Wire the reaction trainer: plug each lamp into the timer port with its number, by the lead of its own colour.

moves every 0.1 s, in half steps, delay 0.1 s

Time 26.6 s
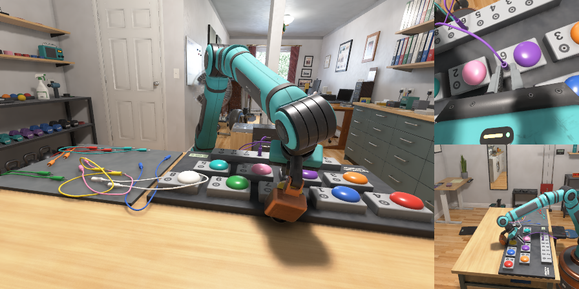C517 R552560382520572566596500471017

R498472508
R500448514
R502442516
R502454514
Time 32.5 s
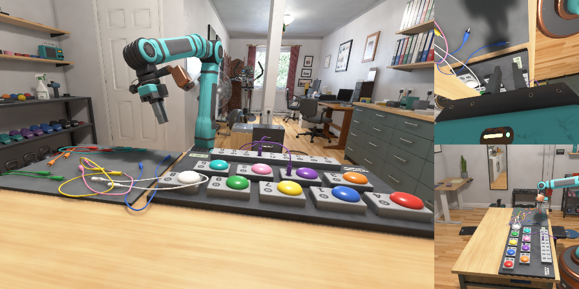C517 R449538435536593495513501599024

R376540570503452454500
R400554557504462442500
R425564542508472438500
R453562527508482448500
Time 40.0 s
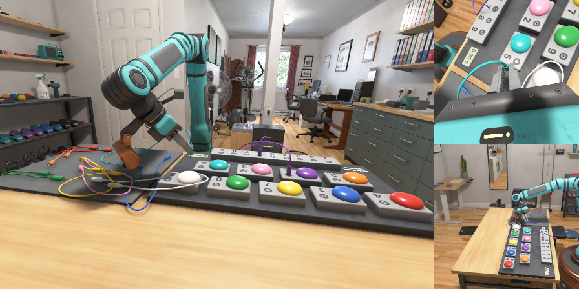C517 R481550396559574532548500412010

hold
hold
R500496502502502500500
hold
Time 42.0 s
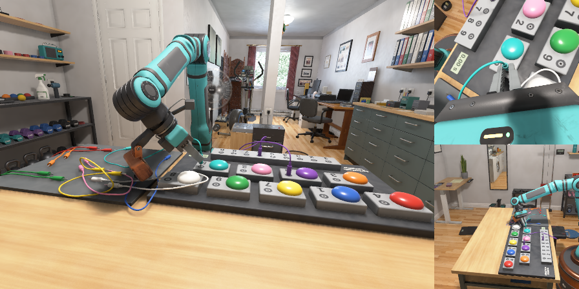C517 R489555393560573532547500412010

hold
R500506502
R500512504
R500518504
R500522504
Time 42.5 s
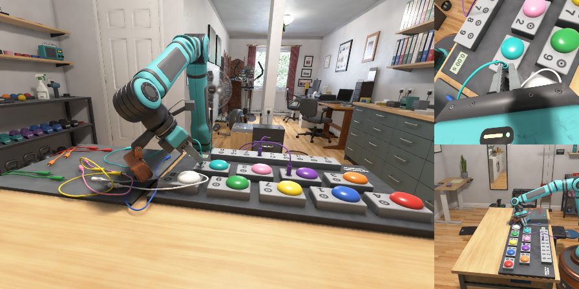C517 R489557393560573532547500412010

R502520504
R502522504
R502520504
hold
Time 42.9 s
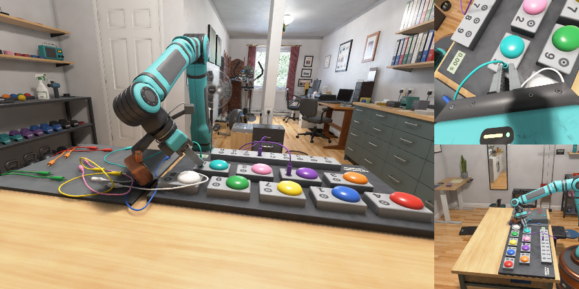C517 R489558393561573532547500412010

hold
R500504504
R500496502
R498494502
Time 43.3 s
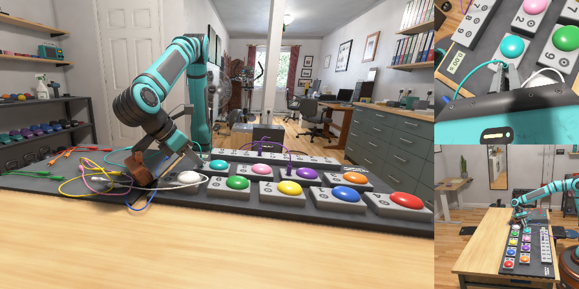C517 R489558393560573532547500412010

hold
hold
R498496502500500500514
hold
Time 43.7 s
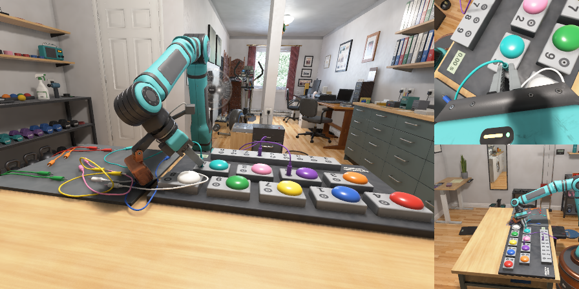C517 R489558393560574532547500412024

R492490498
R486476494
R478446491
R474414491498496502500
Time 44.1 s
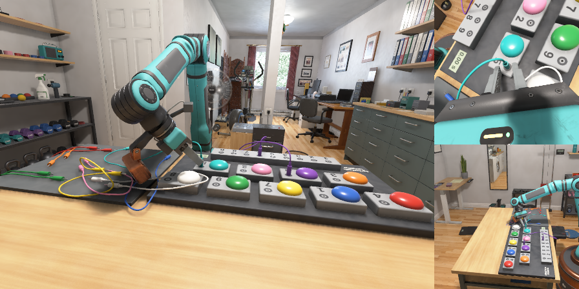C517 R487555392560574532547500412024

R470384501494482506500
R465374517490462512500
R445398544485436518500
R426434564479418523500
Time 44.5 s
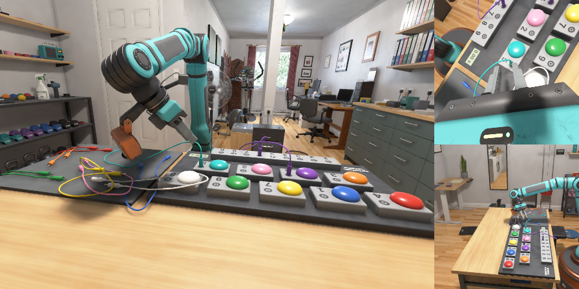C517 R481536394549579538562499421024

R414470575473404523500
R412492575467400521500
R416504573463396517500
R418508569460396513500
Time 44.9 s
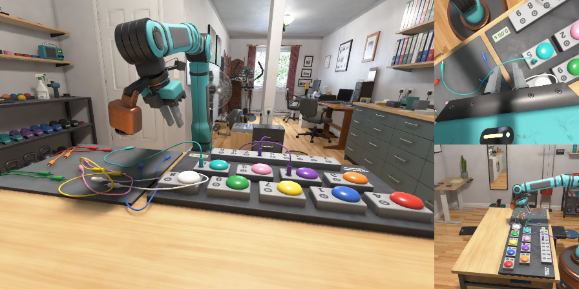C517 R467533405516590540594499466024

R422510564458394507500
R426510562458394499500
R428510560460394493500
R430508560462396487500
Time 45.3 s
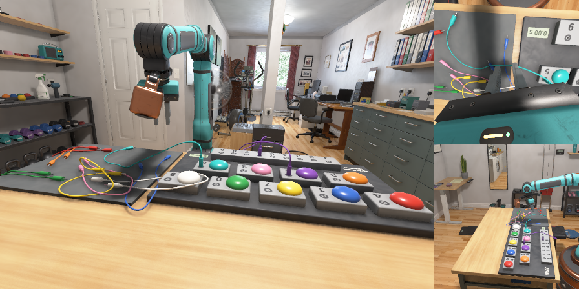C517 R455535416496598520596499528024

R432508556463398481500
R434508556467400477500
R436508554471404473500
R436508554477406471500
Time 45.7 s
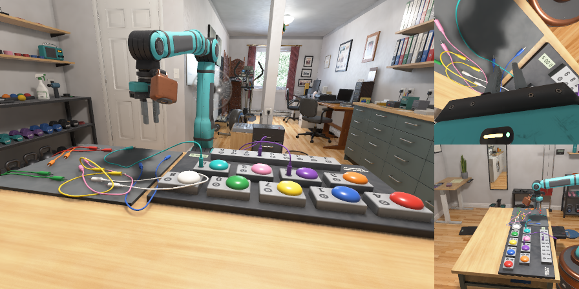C517 R443537425503600499564499577024

R436508556481406467500
R434508558487404464500
R430510562493402462500
R426512564499402462500
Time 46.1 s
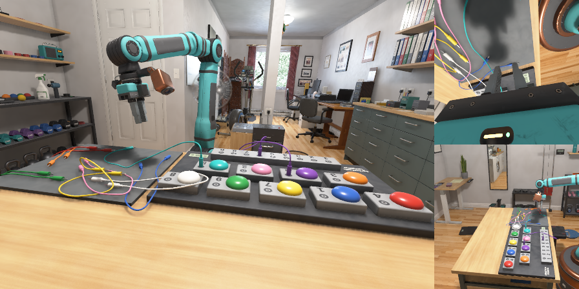C517 R432538435525597497513500599024

R420524568505402462500
R418536571509404464500
R426552566513414468500
R440566556515430474500
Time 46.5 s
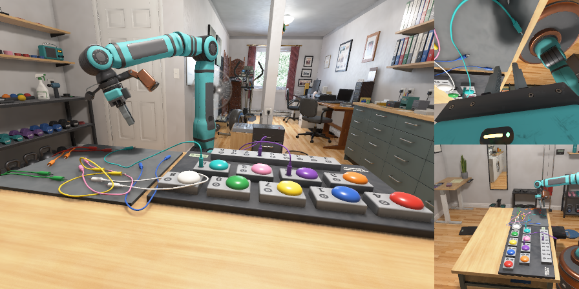C517 R418544446541589518459501591024

R459568539514452484500
R477558523510472492500
R490536512
R498518506
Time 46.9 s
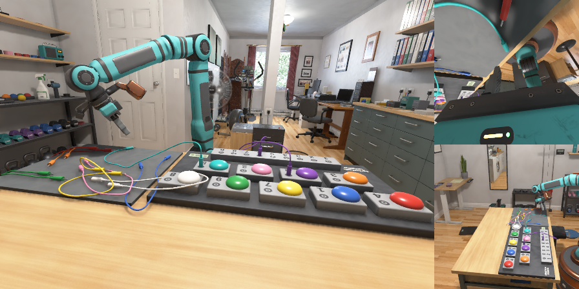C517 R413554451543585532440500580024

hold
hold
hold
hold
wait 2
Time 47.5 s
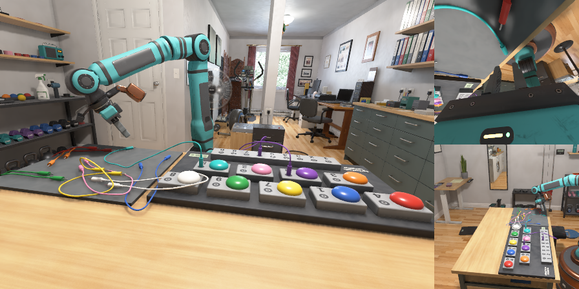C517 R413555451542585532440500580024

R504498500
hold
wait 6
R502512502
R502528502
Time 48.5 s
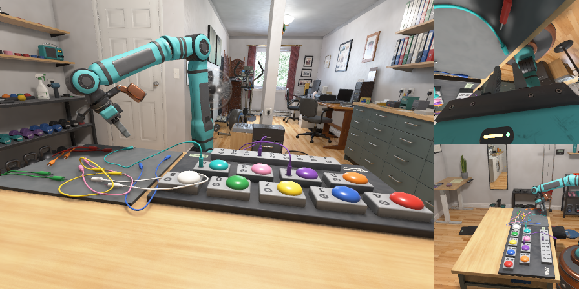C517 R413555451542585532440500580024

R504552504
R502564502498502500500
R504560504
R502546502
